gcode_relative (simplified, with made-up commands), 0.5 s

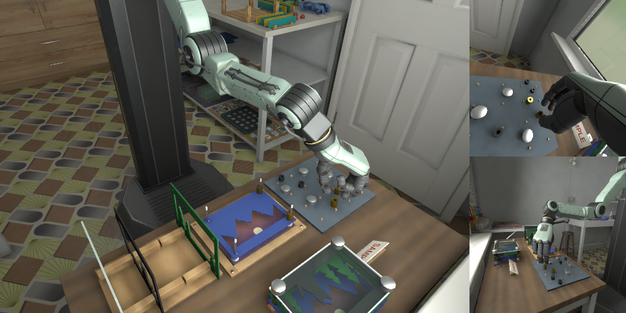R 747 126 783, 0 0 -100, 61 79 0, 21, tips 19 36 149, 31 76 150, 8 76 150, -13 48 80. Base. Camera 1058 -388 1304, -65 45 -61, 57 83 1

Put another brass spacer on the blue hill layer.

G91 G1 X1.3 Y1.1 Z-12.1
